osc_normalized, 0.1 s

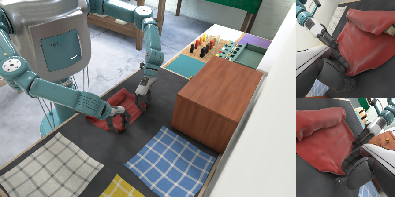R 672 -74 21, 28 4 -96, -13 99 0, 35, tips 15 22 124, 21 72 125, 4 73 125. L 649 103 21, 27 4 -96, -13 99 0, 36, tips 15 -22 124, 21 -72 125, 4 -72 125. Base. Camera 1104 -426 687, -48 57 -67, 73 68 6

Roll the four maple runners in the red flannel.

[0.000, -0.001, -0.008, 0.000, 0.000, 0.000, 0.26, 0.000, 0.000, 0.000, 0.000, 0.000, 0.000, 0.000, 0.000, 0.000, 0.000, 0.001, -0.015, 0.000, 0.000, 0.000, 0.24, 0.000, 0.000, 0.000, 0.000, 0.000, 0.000, 0.000, 0.000, 0.000, 0.000, 0.000, 0.000]
